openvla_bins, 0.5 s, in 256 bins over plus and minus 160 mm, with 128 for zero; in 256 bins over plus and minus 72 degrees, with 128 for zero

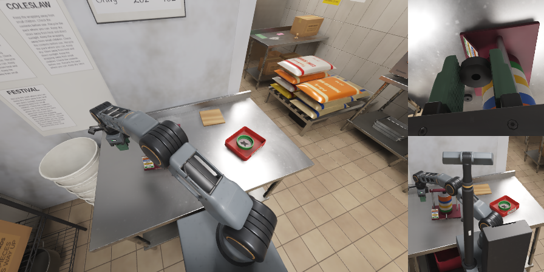R -375 40 709, 0 67 75, -19 -73 65, 30. Base. Head -18 48. Camera 747, 0 -66 -75

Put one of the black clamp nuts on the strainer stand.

158 67 98 128 103 101 3 128 128 128 128 128
